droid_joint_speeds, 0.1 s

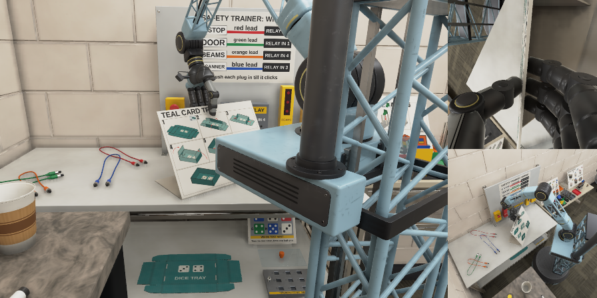R joints 2 38 -2 95 -2 76 -7, 629 -53 245, -49 -2 -87, 87 5 -49, 0, tips 0 -10 175, 30 10 177, 0 10 177, -30 10 177. Torso joints 581. Camera -358 591 474, 77 -56 -30, -58 -81 1

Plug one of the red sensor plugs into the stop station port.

[0.00, -0.12, 0.00, 0.04, -0.01, 0.08, -0.01, 1.00, 0.000, 0.000, 0.000, 0.000, 0.000, 0.000, 0.000, 0.000, 0.000, 0.000, 0.000, 0.000, 0.000]
